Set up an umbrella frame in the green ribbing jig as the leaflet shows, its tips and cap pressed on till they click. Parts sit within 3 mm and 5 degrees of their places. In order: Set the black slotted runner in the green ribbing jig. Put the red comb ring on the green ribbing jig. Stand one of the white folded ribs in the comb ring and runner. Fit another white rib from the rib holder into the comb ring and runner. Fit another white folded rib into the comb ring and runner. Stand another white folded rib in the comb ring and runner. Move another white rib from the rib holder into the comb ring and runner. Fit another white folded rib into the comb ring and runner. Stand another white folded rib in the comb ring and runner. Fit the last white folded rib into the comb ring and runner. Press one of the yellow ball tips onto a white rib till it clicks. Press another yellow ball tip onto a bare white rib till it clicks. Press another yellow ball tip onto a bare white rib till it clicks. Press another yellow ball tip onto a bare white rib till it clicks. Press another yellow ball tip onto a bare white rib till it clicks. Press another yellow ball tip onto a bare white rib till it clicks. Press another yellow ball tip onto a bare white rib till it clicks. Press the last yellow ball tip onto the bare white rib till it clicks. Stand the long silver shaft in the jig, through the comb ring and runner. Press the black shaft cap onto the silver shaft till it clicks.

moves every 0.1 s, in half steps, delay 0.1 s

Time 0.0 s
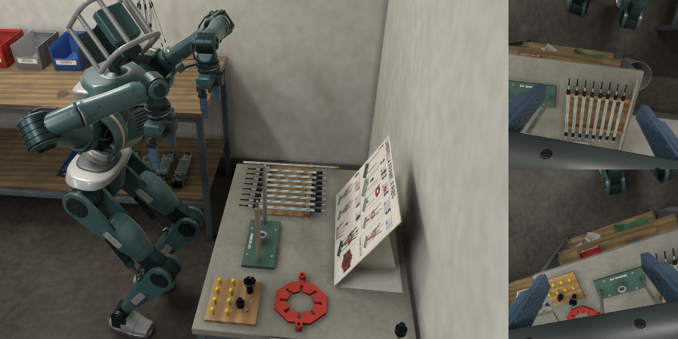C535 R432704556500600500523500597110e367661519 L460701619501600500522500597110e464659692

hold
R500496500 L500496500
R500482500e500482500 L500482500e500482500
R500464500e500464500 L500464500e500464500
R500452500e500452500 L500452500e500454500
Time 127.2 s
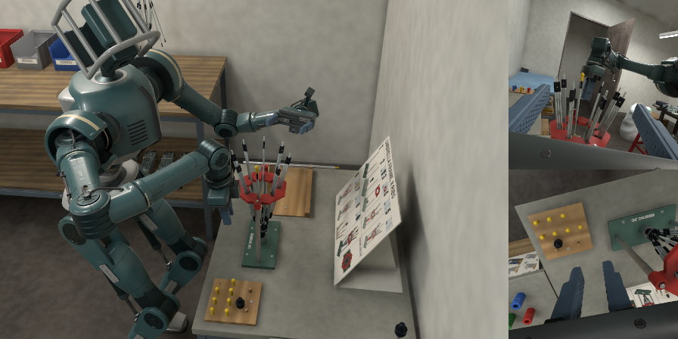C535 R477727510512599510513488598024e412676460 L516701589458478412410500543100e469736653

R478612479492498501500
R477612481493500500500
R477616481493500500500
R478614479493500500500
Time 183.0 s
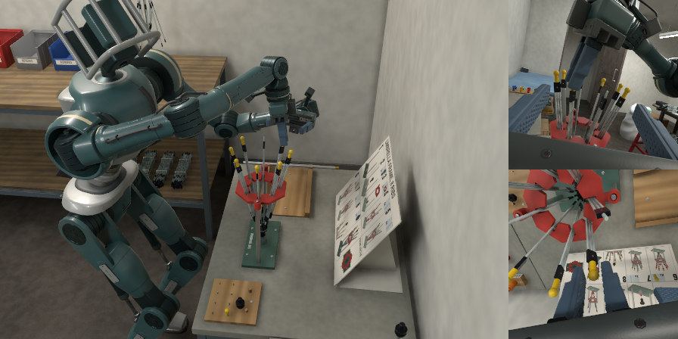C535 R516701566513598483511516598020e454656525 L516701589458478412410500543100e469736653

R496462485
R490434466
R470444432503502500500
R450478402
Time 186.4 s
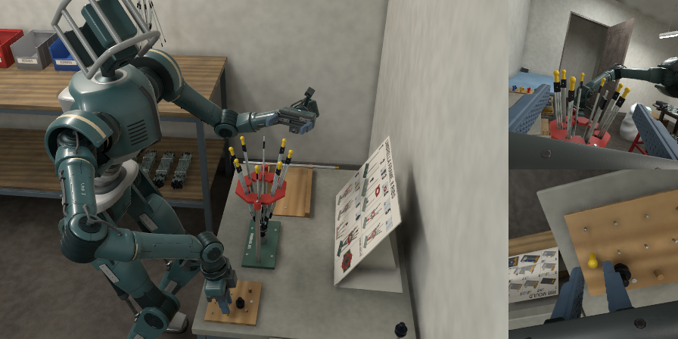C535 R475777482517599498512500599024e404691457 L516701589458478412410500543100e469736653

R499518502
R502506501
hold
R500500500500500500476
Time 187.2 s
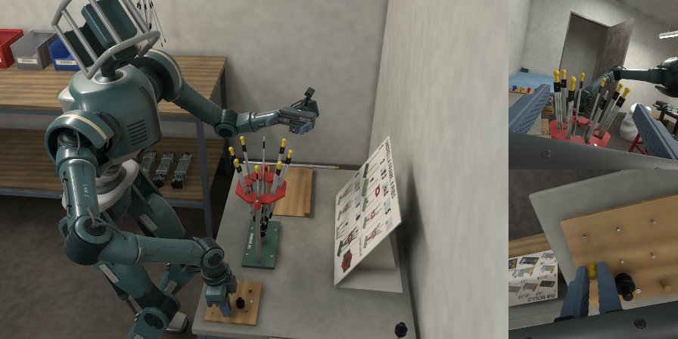C535 R475783482517599498513500599011e405693458 L516701589458478412410500543100e469736653

hold
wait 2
R500478500
R500454503
R505420514497500500500
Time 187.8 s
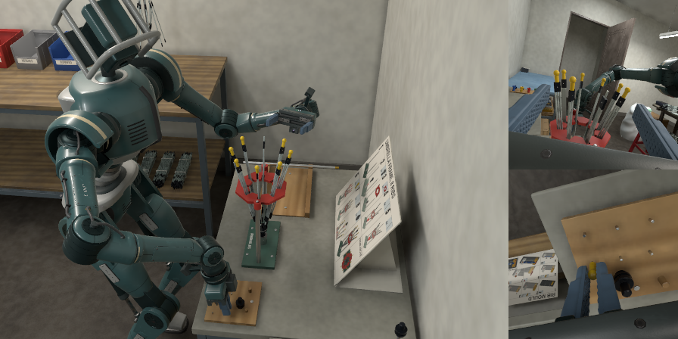C535 R475780482517598498513500599010e405692458 L516701589458478412410500543100e469736653

R507396527494500501500
R510380537494500501500
R510380541494500501500e514454501
R511380543493500503500e524450508
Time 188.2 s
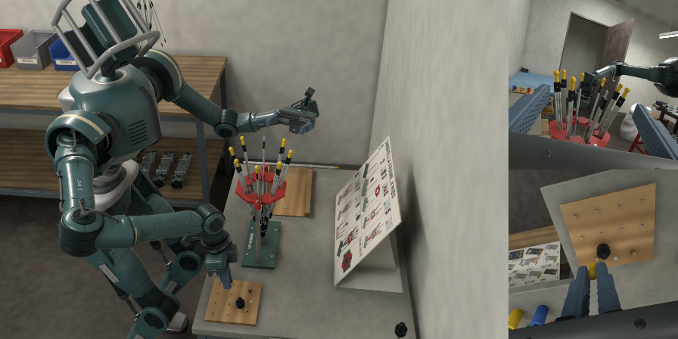C535 R477758488517598494513503599010e404685457 L516701589458478412410500543100e469736653

R511380543492500501500
R511378543492502501500
R510378544493500503500
R511380543493500503500
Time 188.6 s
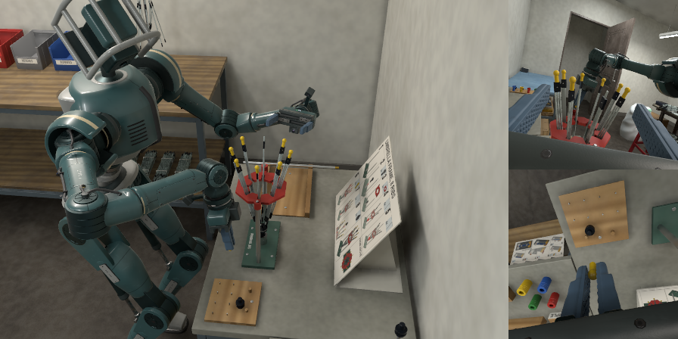C535 R479732497516598489513509599010e409675459 L516701589458478412410500543100e469736653

R513380544494500501500e539442528
R512382551493500500500e543436536
R517388559492500501500e549436545
R522402575492500501500e559442558
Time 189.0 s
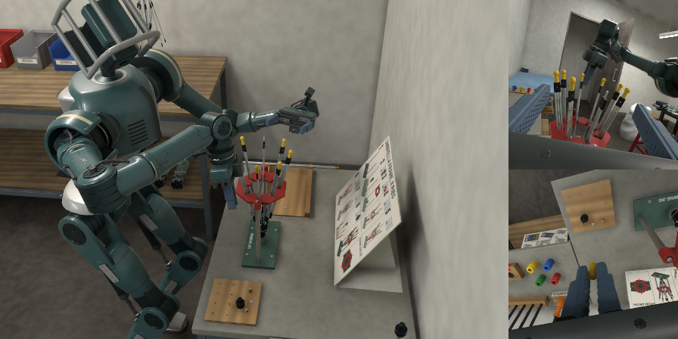C535 R481707507516598484512514598010e417663464 L516701589458478412410500543100e469736653

R528416592494502501500e566442572
R531440607494500501500e568446584
R534460613494500501500e561442596
R536480620496500499500e560450605
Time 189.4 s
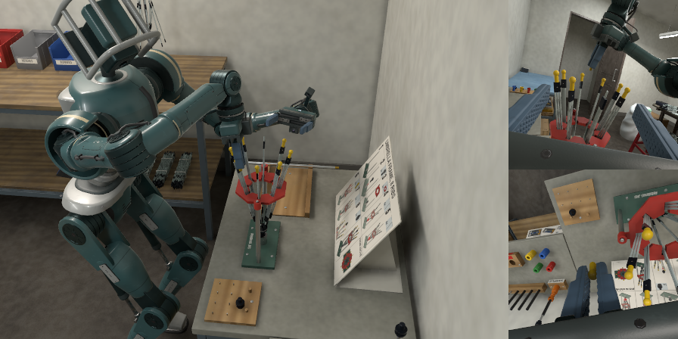C535 R486692524514597481512518598010e430651479 L516701589458478412410500543100e469736653

R538490621496500499500e557470608
R539496624e556486614
R539498624497500498500
R539498624497500498500
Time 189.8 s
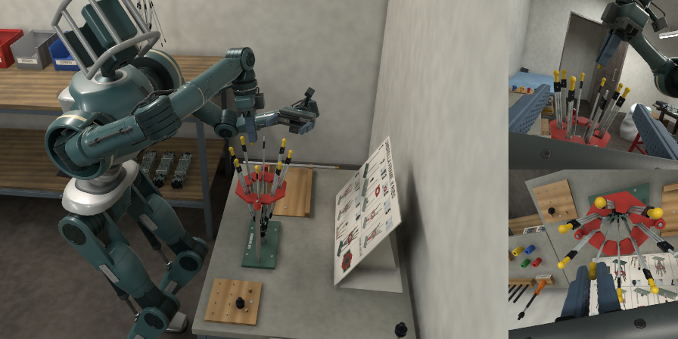C535 R495689553513596477513521597010e443644503 L516701589458478412410500543100e469736653

R536500617496498499500
R528516587
R518532550
R508536516
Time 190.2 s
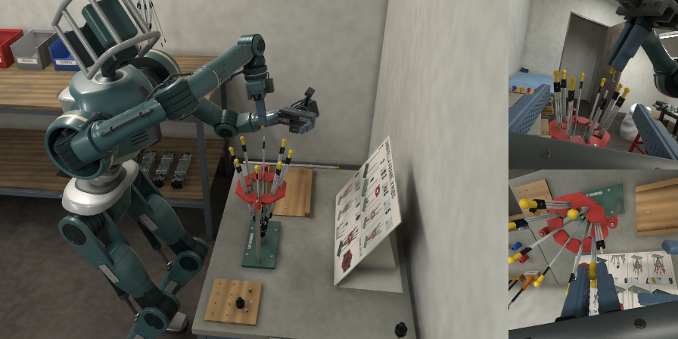C535 R501690574514596474512524596010e450645527 L516701589458478412410500543100e469736653

R501528498
R501516496
hold
hold
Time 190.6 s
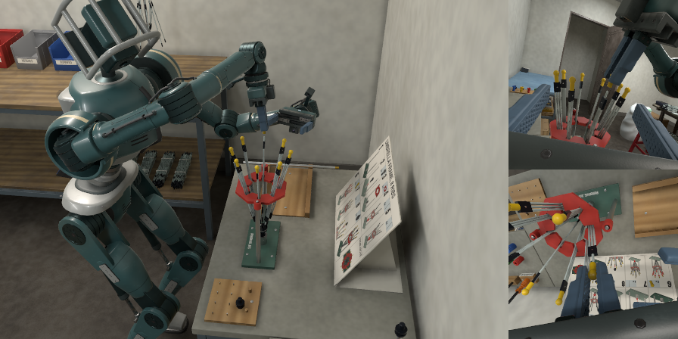C535 R502695575514596475512524596010e451648528 L516701589458478412410500543100e469736653

hold
R498504499
R498508499
R500512497
R500514497501500498500
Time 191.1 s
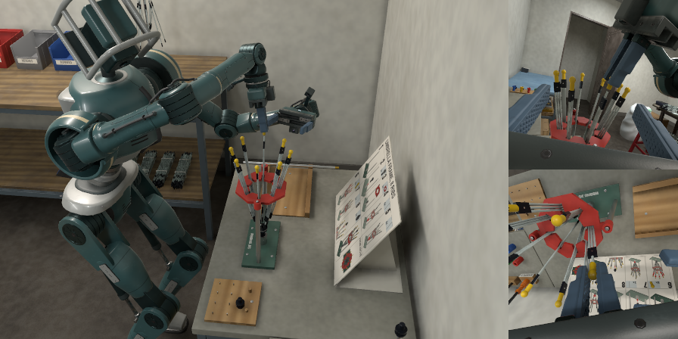C535 R502696575514596475512524596010e451648528 L516701589458478412410500543100e469736653

R500514497
R500510497
R500506497
hold
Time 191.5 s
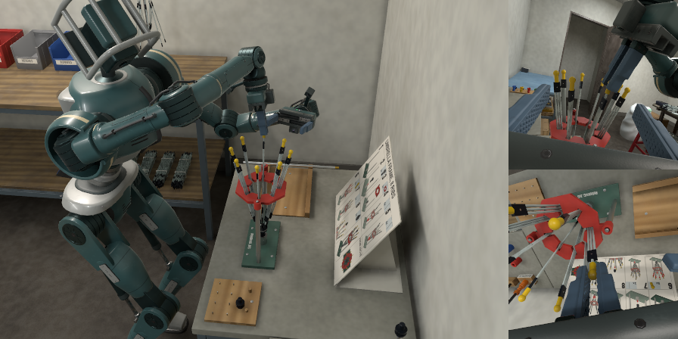C535 R502698574515596475512523597010e452649527 L516701589458478412410500543100e469736653

hold
R501514496
R502524494
R501530491
R501532491
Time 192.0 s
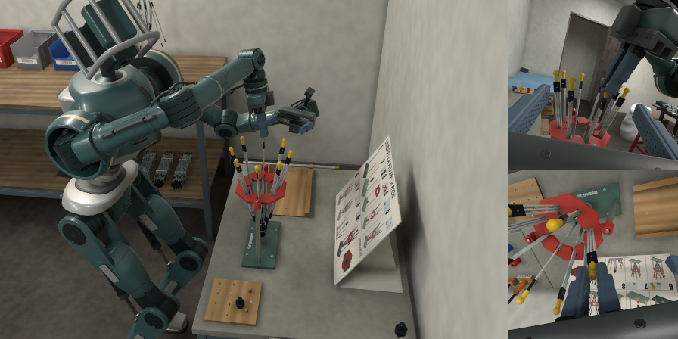C535 R502700574515596475512523597010e452650526 L516701589458478412410500543100e469736653

R501532491
hold
hold
R501512496
R501502498
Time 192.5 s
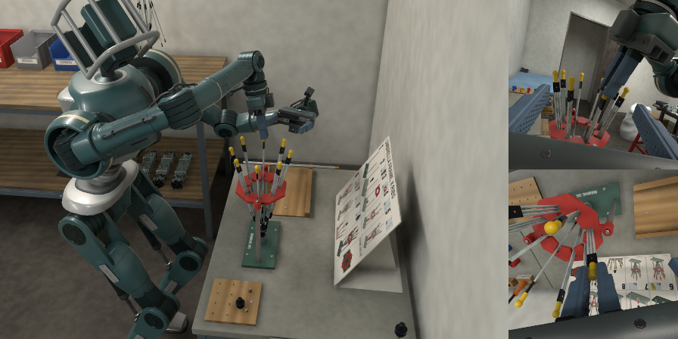C535 R502701574516596476512523597010e452650525 L516701589458478412410500543100e469736653

R503500500
R500500500500500503510
R500500500500500500509
R500500500500500500500
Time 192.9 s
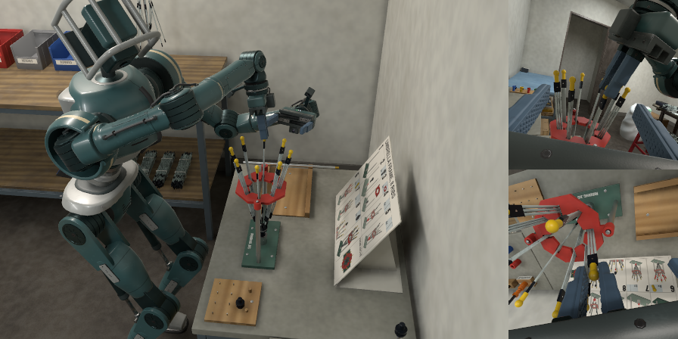C535 R502701574514596476512523597018e452651526 L516701589458478412410500543100e469736653

hold
R500494500500502500505 L502504504502496501460
R499458502503512500500 L515524521513480507460
R493422503504526498500 L527544542525464513460
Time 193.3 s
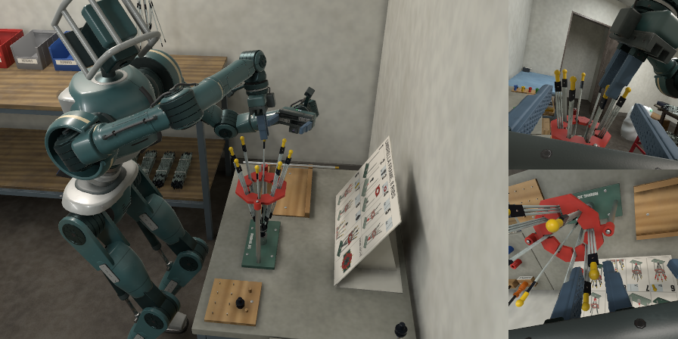C535 R502701574514596475512523597024e452650526 L516701589459478412409499542095e469736653

R484426491508542496500 L533554553530454517460
R479454475511554495500 L533556556530450517460
R478472462512560497500e481468469 L535558555531452515462
R477474464512562497500e473460468 L535558557533452516500
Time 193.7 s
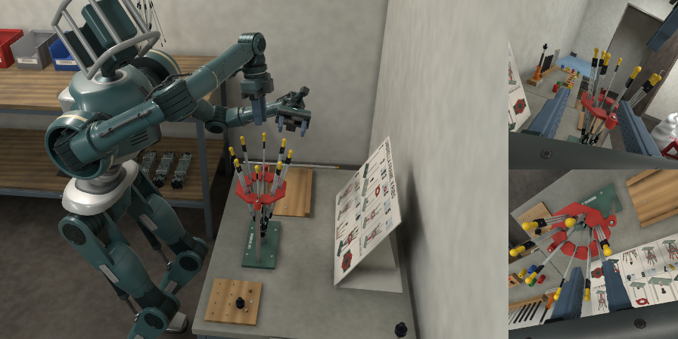C535 R499687570508597478544516588024e449645525 L523713600494496400402482506054e459740668

R477472466512562497500e475466467 L534556559532452518500
R477472466512562497500 L534556559530452517500e452492556
R479472465512562497500 L534558562530452517500e455488552
R479472465511562495500 L533560563533452516500e461482551
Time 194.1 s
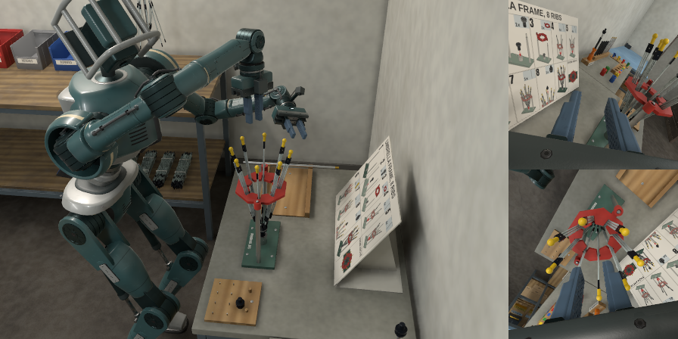C535 R494681563502599485578508562024e444638518 L531724613527520406409473468030e448739682

R479472468511562495500 L532558565533452516500
R479472468512562497500 L529558566532452518500
R481474469512560494500 L529558566530452517500
R483474468512562494500 L528558567530452517500
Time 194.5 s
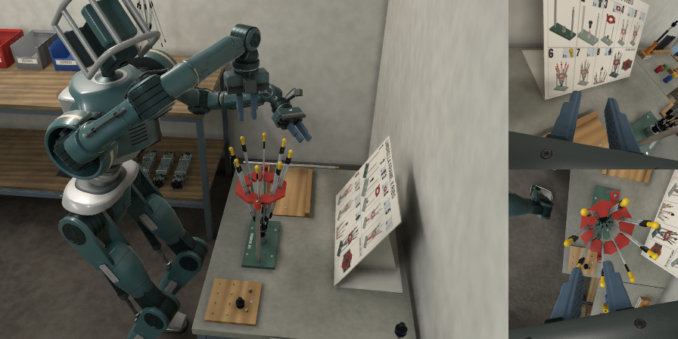C535 R490675556500600493598502522024e439634509 L537737626553544428430475433030e441734692

R486474472512562494500 L527556569532452518500e499490509
R487474473510560493500 L524556569532452518500
R489474475510560490500 L526554570533450516500
R489474475511562488500e458480472 L523554571533452516500
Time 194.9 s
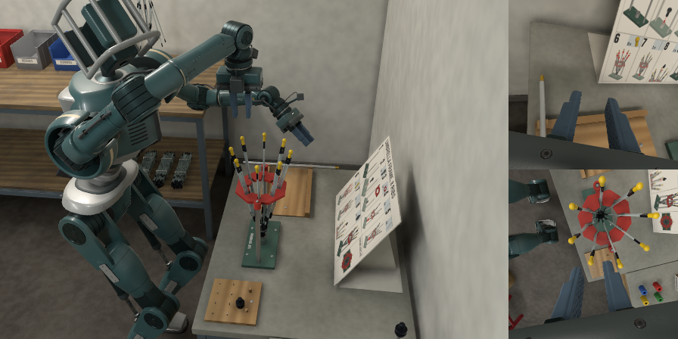C535 R486669550503600501597497478024e433631501 L543748641566564461460486409030e440731695

R492474474511562488500e456478476 L518544560527460514500
R493476475510560490500 L513534544519468511500
R494476478508560489500 L507518525511482505500
R494476478509560487500
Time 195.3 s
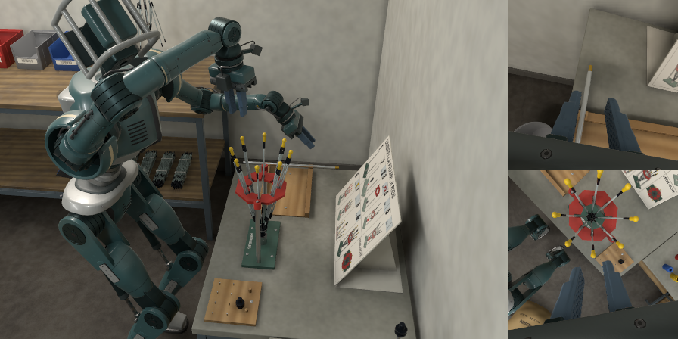C535 R485664545512599505578494437024e424627496 L546757652567574491487499401030e444733691

R494474478509562487500
R495474476509562487500
R494476474508562486500
R494476474508560486500
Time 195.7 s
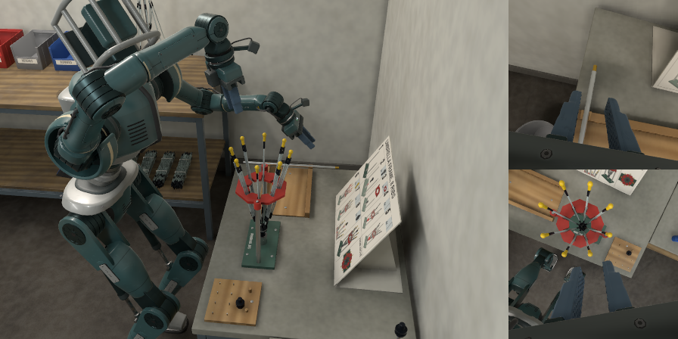C535 R483659541523597504542494409024e416624493 L546757652567574492488500401030e444733690

R493476475509560487500
R495476476509560487500
R495480479507550490500
R495484484505536494500
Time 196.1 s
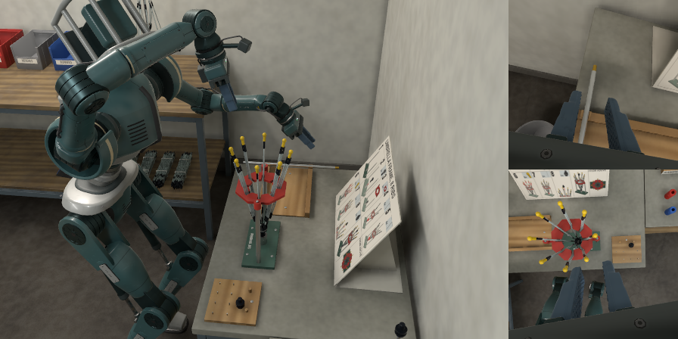C535 R482654535532595498500498400024e408620492 L546757652567574492487500401030e444733690

R497492490502520497500
R500498497501508498500
R500500500
hold
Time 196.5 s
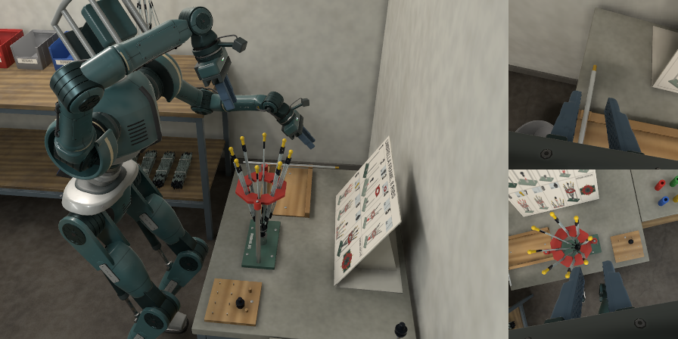C535 R482652534534594496487500401024e406619492 L546757652567574492487500401030e444733690

L500502500500500503500
L496512499501500513500
L490522500504500525500
L484536501506500539500
L480544503507500552500
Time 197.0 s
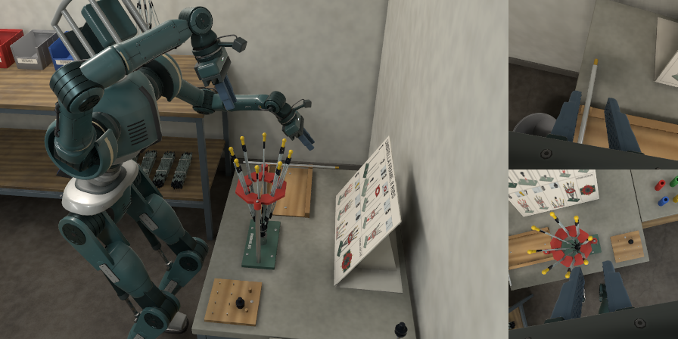C535 R482652534534594496487500401024e406619492 L545759652560580493488500401030e447732690

L477546501506500556500
L476546500508500557500
L474548501507500555500
L477550501506500549500
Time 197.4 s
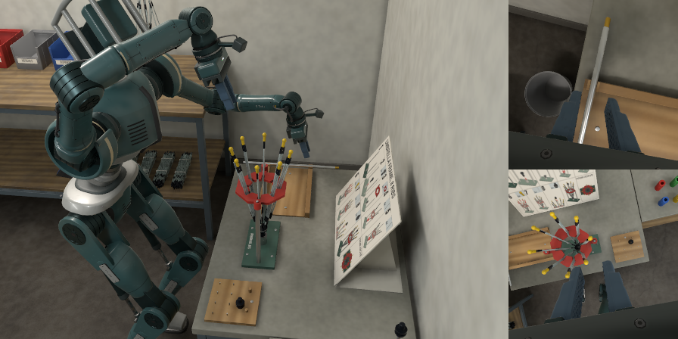C535 R482652534534594496487500401024e406619492 L541769653525597497488500401030e459729683

L484550501504500532500
L493546500502500514500
L497538500
L500526500
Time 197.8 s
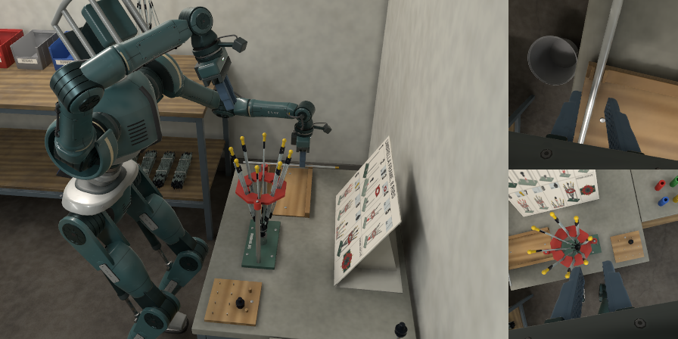C535 R482652534534594496487500401024e406619492 L538778653500600500488500401030e466729675

L500514500
hold
hold
hold
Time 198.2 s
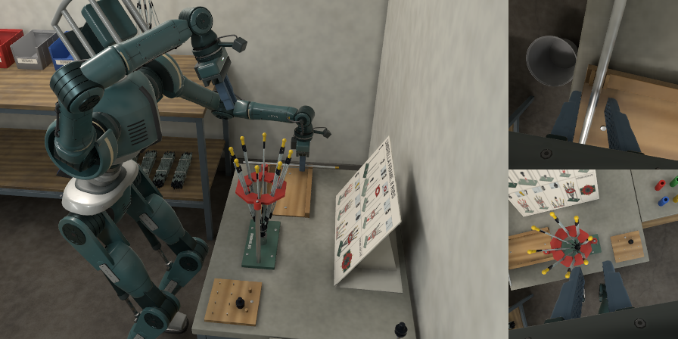C535 R482652534534594496487500401024e406619492 L538783653500600500488500401030e465729675

L502500501500500500470
hold
L500500500
hold
hold
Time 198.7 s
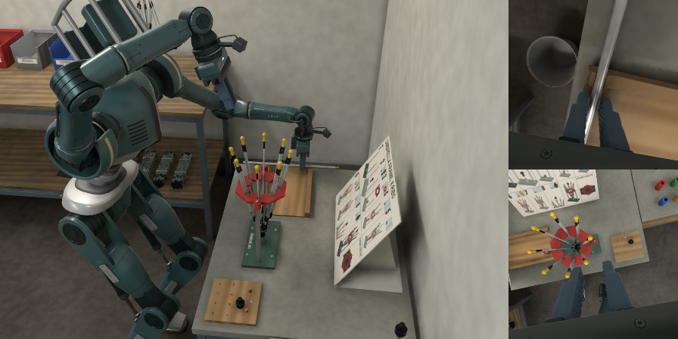C535 R482652534534594496487500401024e406619492 L538783653500600500488500401015e465729675

hold
hold
hold
L500470500e503498500
L500438497498500499500
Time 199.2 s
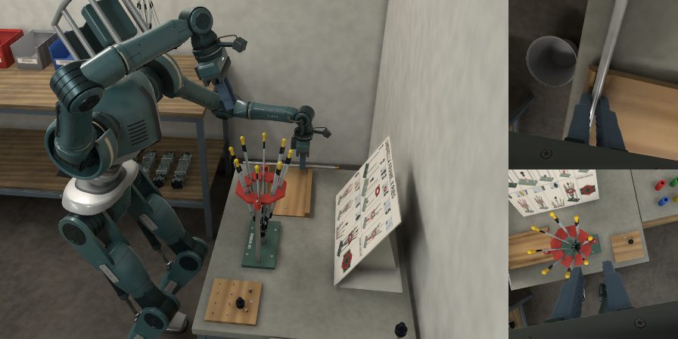C535 R482652534534594496487500401024e406619492 L538782653500600500488500401008e465729675

L499406484492506494500
L496390468482516487500
L492384450471526479500e488492526
L488386435464532474500e483502520
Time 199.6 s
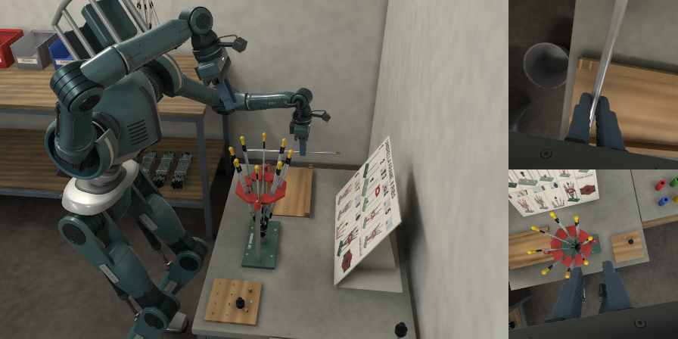C535 R482652534534594496487500401024e406619492 L537762648507599491480493402008e465727678

L486388428459534471500
L485388425458536470500
L482390425458536470500
L482388425459536468500e502510487
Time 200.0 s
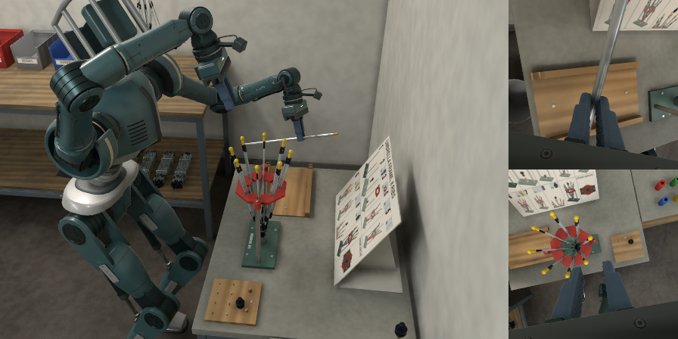C535 R482652534534594496487500401024e406619492 L534741635520591465456476413008e462727682

L482388425459536468500e508512476
L482386425458536470500e515508469
L481384427458536470500e520504465
R500500500 L478384428459538468500e526504457
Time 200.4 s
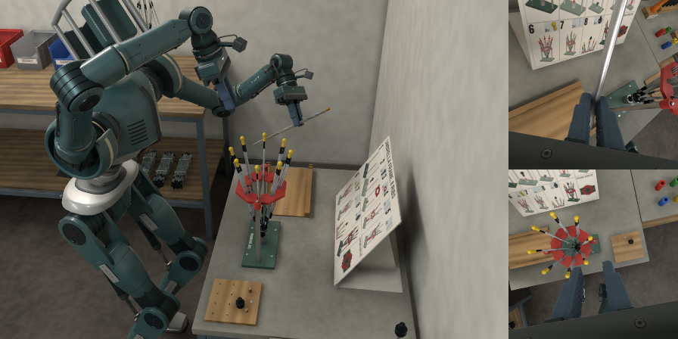C535 R482652534534594496487500401024e406619492 L530715618525568431427467441008e464729678

L476384428459538468500e531502451
L476384431458536470500e533498445
L476384431458536470500e535492439
L473384431458536470500e538486431
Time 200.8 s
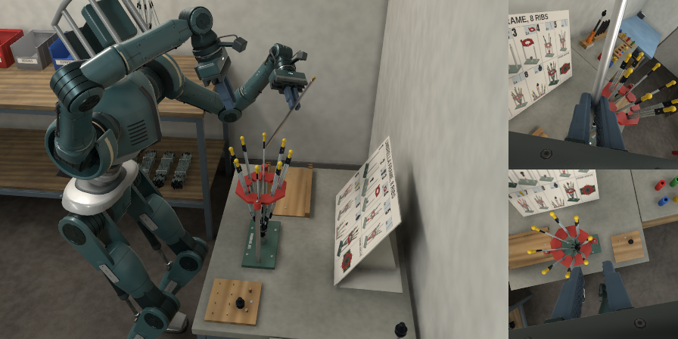C535 R482652534534594496487500401024e406619492 L525690603516539409408474473008e470729668

L472384430461536469500e538482427
L469390431462534470500e536478423
L460406419466528475500
L452426406472522480500
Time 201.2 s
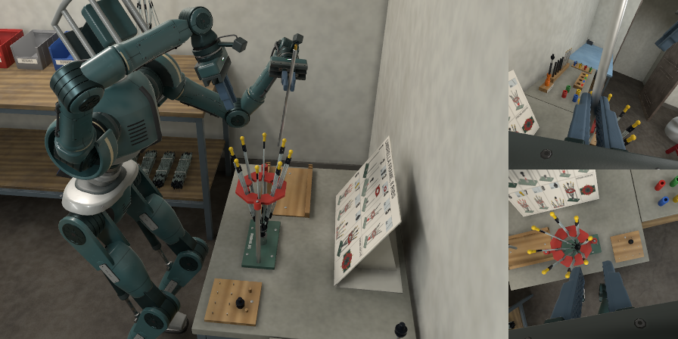C535 R482652534534594496487500401024e406619492 L519669590499513401401489500008e478725653

L442454396484514488500
L439480394494506495500e494510434
L439498394
L442510399
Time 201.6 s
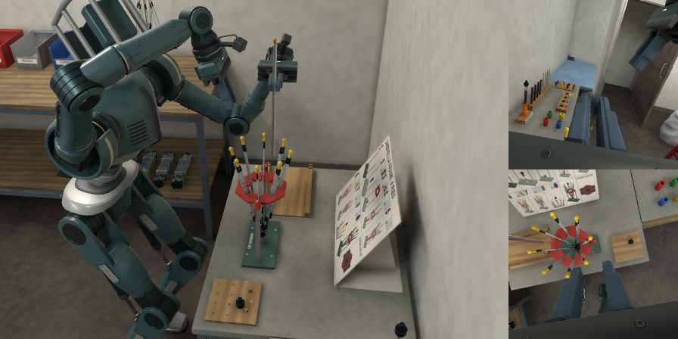C535 R482652534534594496487500401024e406619492 L506659566488501401401500512008e480724638

L457538427
L476564458498500499500
L492580484e453556500
R504498508 L498580496
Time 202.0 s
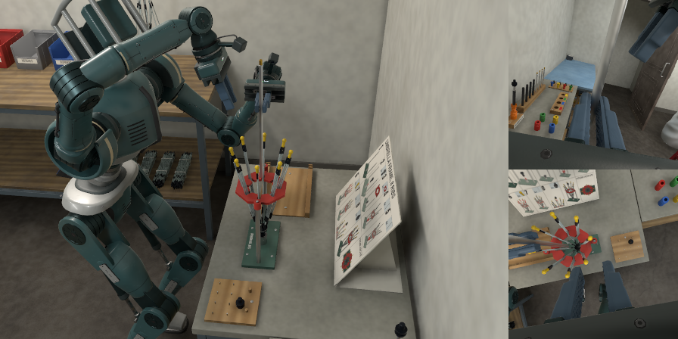C535 R482652534534594496487500401024e406619492 L499668552488500401401501512008e474730631

R521492540 L500568500
R541484577500500503500 L499552502
R553480598501500506500 L500530503
R551480594501500506500
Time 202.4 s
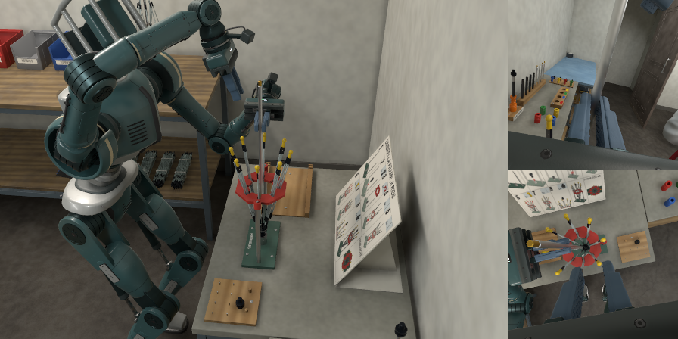C535 R487650544532595496487500401024e411617499 L498681552488500401401501512008e466739633

R532488558
R511496523
hold
hold
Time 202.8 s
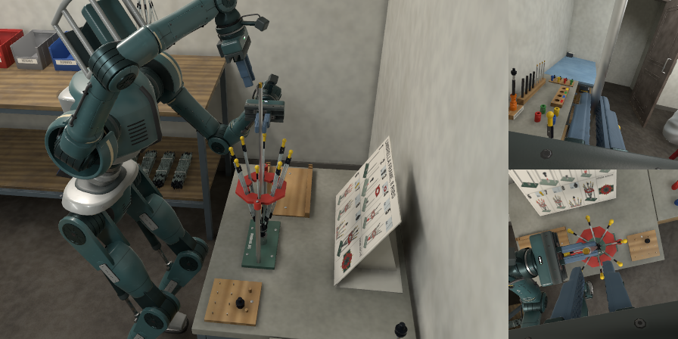C535 R493648555530595496487500401024e420617512 L498681552488500401401501512008e466740634

R519510501
R536522501
R537534500e520510510
R527536497
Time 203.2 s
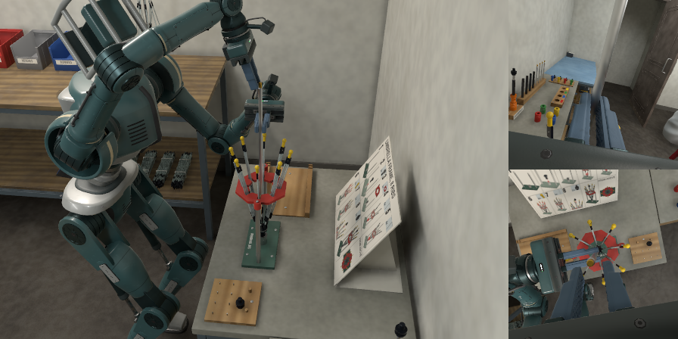C535 R497651555530595496487500401024e423618513 L498681552488500401401501512008e466740634

R511524498
hold
hold
hold
R500500500500500500476
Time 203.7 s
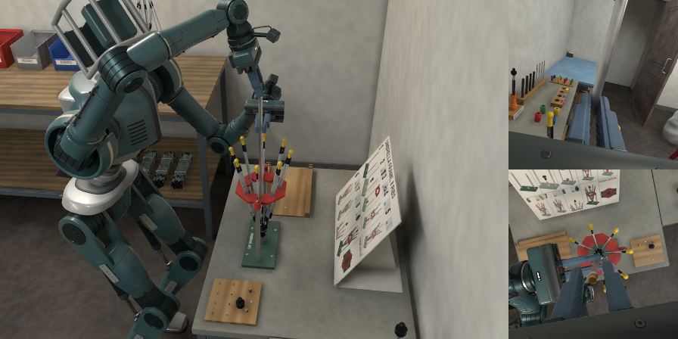C535 R500655554531595496487500401024e424620513 L498681552488500401401501512008e466740634

hold
hold
hold
hold
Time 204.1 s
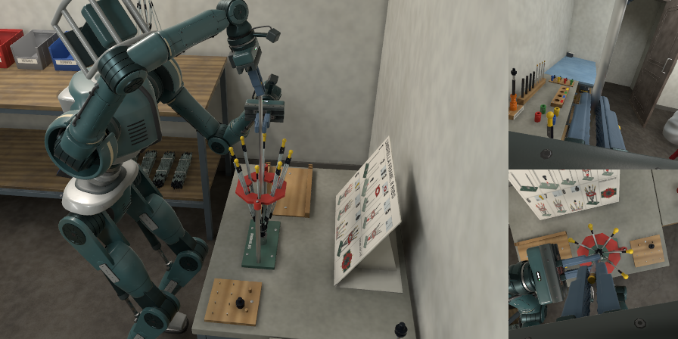C535 R500655554531595496487500401008e424620513 L498681552488500401401501512008e466740634

hold
hold
hold
L500500500500500500522
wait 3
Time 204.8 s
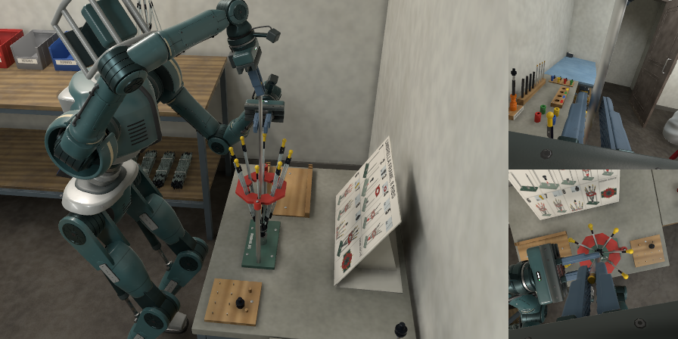C535 R500655554531595496487500401008e424620513 L498681552488500401401501512021e465740634

hold
hold
L504500522
L509500563
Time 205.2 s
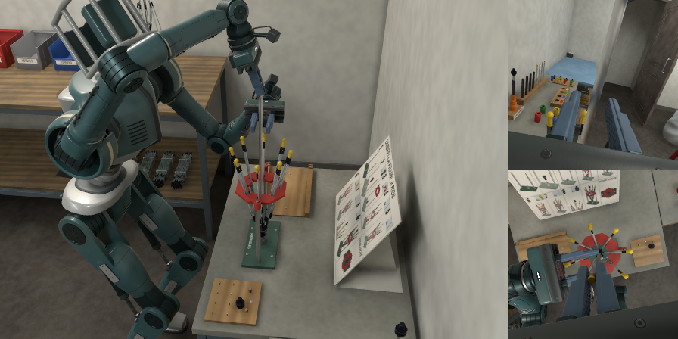C535 R500655554530595496487500401008e424620513 L498681553488500401401501512030e465740634

L514502597e496506549
L517504606499502502500e492506551
R501516498 L524514596493510503540e492506541
R501544496 L535530585488518503540e494504528
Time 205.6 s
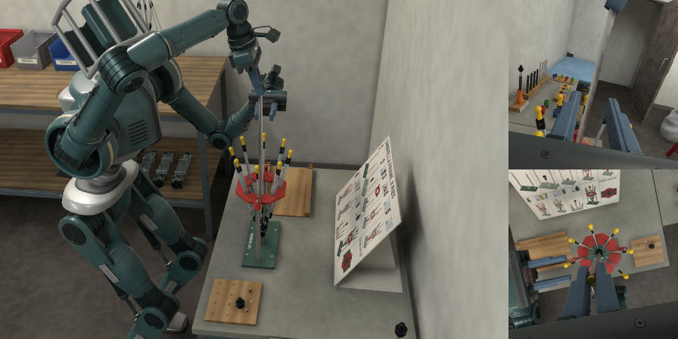C535 R500655555531595496487500401008e424620513 L501682572487499401401500513031e465741643

R502568497 L547546571484526505540e500500510
R501576498 L553558556478534506540
R500574497 L552556540478534506540
R500574497502498501500 L543548526481528506537
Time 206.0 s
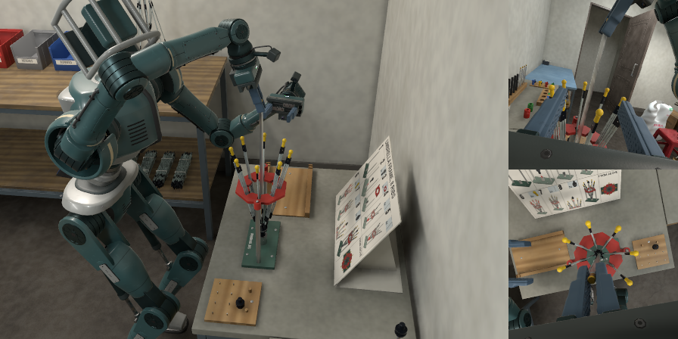C535 R500667554531595496487500401008e425621509 L510690585470488405405499530063e465741646

R500566497 L527530517488518503500
R500554497 L513514507
R498534499
R498516499
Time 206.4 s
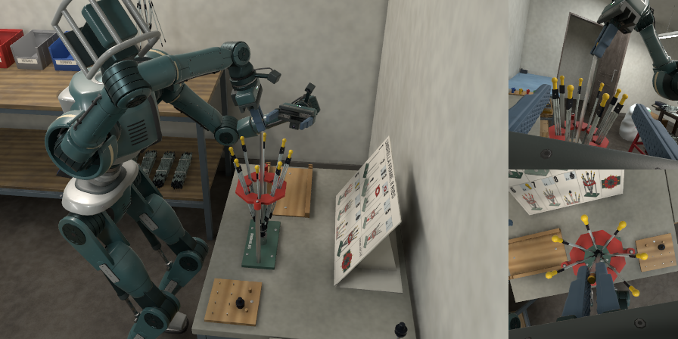C535 R500682553530595497488501401008e427624506 L516697589458478412410500543100e469737644

R500502500
hold
hold
R501504506
R501510508
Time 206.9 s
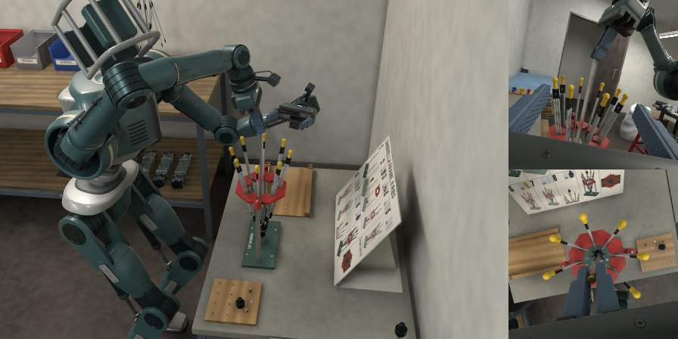C535 R500683553530595497488501401008e428625506 L516697589458478412410500543100e469737644

R500516507
R500518503
R500520500
R500518500
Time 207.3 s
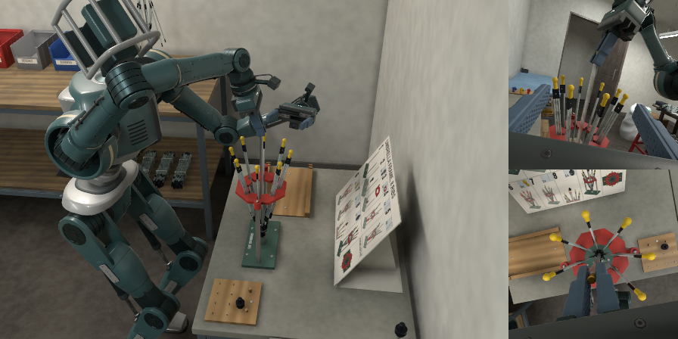C535 R500686555530595497488501401008e429625506 L516697589458478412410500543100e469737644

R500512500
hold
hold
hold
R498512499
